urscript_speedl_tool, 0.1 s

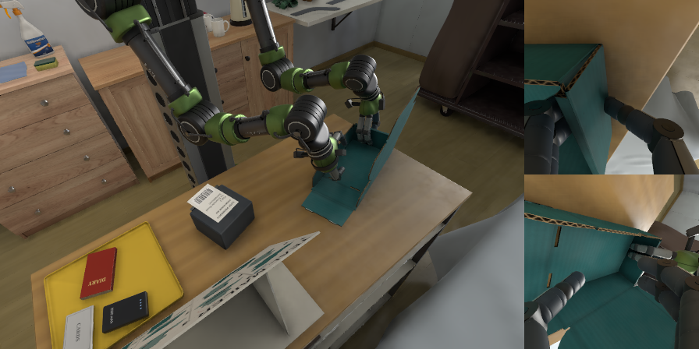R 177 521 555, 50 63 59, -1 -68 73, 56, tips 0 -38 145, 12 36 147, -12 36 147. L 315 589 708, 9 95 -30, 71 14 69, 2, tips 0 -1 140, 12 -22 146, -12 -19 146. Base. Camera 1430, -6 72 69, 100 8 0

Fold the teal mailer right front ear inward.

speedl(in_tool([0.111, -0.088, -0.105, 0.02, 0.14, -0.41]), a=5) # right
rq_move(141) # right
set_thumb([0.000, 0.000, 0.000]) # right
set_index([0.000, 0.000, 0.000]) # right
set_middle([0.000, 0.000, 0.000]) # right
speedl(in_tool([0.003, 0.001, 0.009, 0.00, 0.00, 0.00]), a=5) # left
rq_move(255) # left
set_thumb([0.000, 0.000, 0.000]) # left
set_index([0.000, 0.000, 0.000]) # left
set_middle([0.000, 0.000, 0.000]) # left
set_base([0.000, 0.000, 0.00])
